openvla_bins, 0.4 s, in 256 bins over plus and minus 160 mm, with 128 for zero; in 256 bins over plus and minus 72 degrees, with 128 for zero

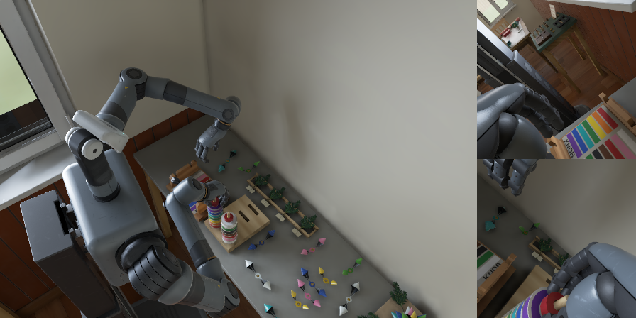R -91 154 1518, 1 62 79, 74 -54 41, 24, tips 18 27 124, 25 66 125, 6 68 124, -14 60 121. L -117 -28 1607, 1 62 78, 78 -49 38, 44, tips 16 -17 123, 26 -77 124, 6 -77 125, -15 -77 121. Camera 1479, -1 -62 -78

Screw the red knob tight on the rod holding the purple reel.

128 126 127 128 124 125 28 125 109 134 129 140 131 128 135 131 128 128 128 128 128 128 128 128 128 116 128 128 128 128 128 128 128 128 128 128 128 128
